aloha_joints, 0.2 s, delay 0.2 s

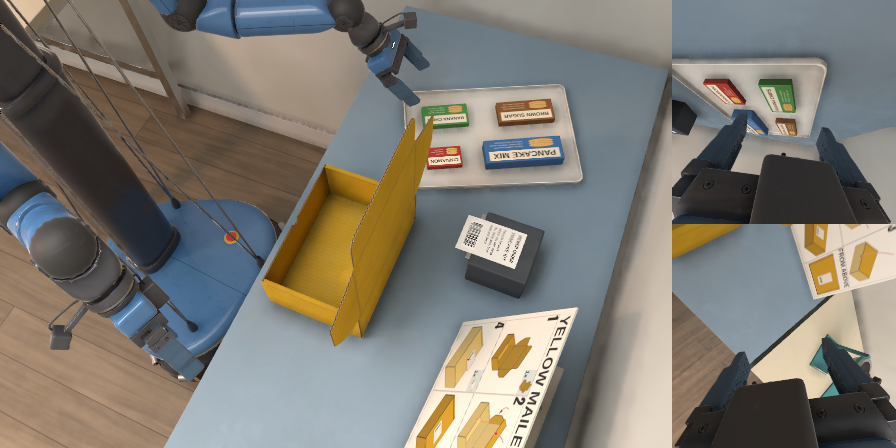R joints 12 14 118 0 -100 -87, 570 -319 299, 51 -10 -85, 82 -23 52, 94. L joints 25 9 84 9 -53 166, 589 423 102, 62 16 -77, -24 97 0, 91. Torso joints 845. Base. Camera 958 -389 1123, -31 37 -88, 87 49 -10
[0.435, 0.151, 1.459, 0.153, -0.927, 2.902, 0.97, 0.209, 0.244, 2.051, 0.005, -1.745, -1.518, 1.00, 0.845, 0.000, 0.000, 0.000]

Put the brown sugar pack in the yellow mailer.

[0.435, 0.153, 1.456, 0.152, -0.926, 2.902, 0.97, 0.208, 0.246, 2.048, 0.004, -1.745, -1.517, 1.00, 0.845, 0.049, 0.005, 0.019]
